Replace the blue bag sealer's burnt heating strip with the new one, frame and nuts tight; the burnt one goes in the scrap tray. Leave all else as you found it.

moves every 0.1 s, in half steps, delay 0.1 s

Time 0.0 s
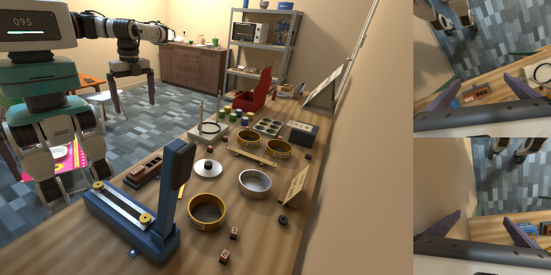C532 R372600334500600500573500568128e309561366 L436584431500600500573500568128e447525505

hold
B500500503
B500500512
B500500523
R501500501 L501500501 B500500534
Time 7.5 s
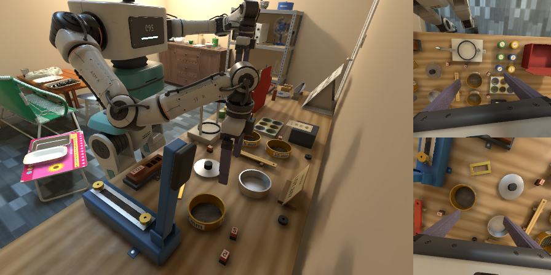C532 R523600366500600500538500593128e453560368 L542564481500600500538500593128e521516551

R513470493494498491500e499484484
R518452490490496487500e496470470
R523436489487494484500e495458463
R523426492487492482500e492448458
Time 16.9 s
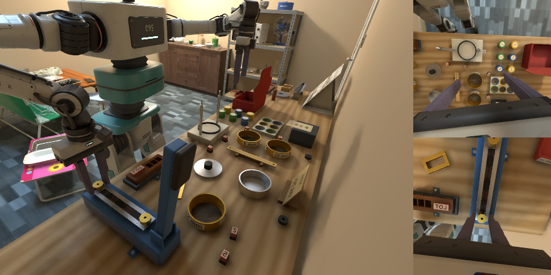C532 R427616357500600500437500422038e359516348 L542564481500600500538500593128e521516551

R500500500500602500500
R499502501500602500500
R499500501500602500500e496506501
R500500500500602500500
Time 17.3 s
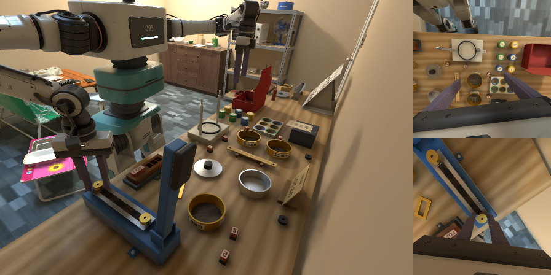C532 R427616357501600500401500489038e358518349 L542564481500600500538500593128e521516551

R501500499500602500500
R500500500501602501500e499508499
R500500500500602500500
R500500500500602500500
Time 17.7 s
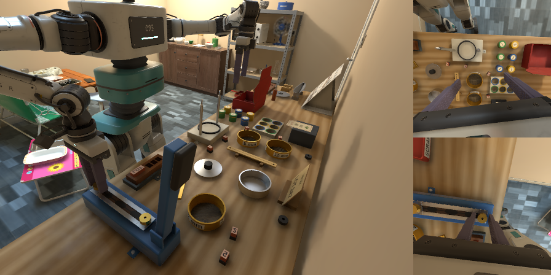C532 R427616357500600500422500563038e358519349 L542564481500600500538500593128e521516551

R499500501500602500500
R500500500500602500500e497508500
R500500500500602500500
R500500500500602500500
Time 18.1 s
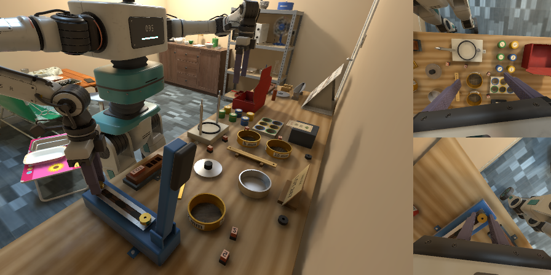C532 R427616357500600499489501599038e358520349 L542565481500600500538500593128e521516551

R499500501500602500500e497508503 Le501500499
R500500500501602499500
R501500499501602499500
R500500500501602501500e499506501
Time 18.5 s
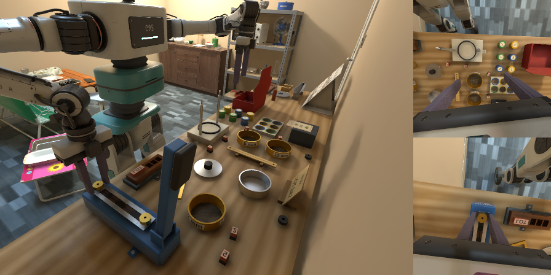C532 R427616357500600500563500578038e357521350 L542564481500600500538500593128e521516551

R500500500501602501500
R500500500500602500500
R500500500500602500500e496508504
R500500500500602500500
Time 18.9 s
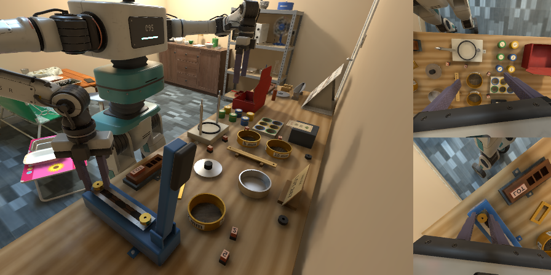C532 R427616357500600500599500510038e357522350 L542564481500600500538500593128e521516551

R500500500500602500500
R500500500500594500500e496508504
R500500500500558500500
R500500500500520500500
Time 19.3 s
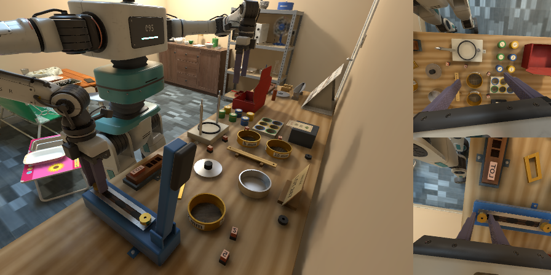C532 R427616357500600500582500443038e356524351 L542564481500600500538500593128e521516551

hold
hold
R500500500500500500485
hold
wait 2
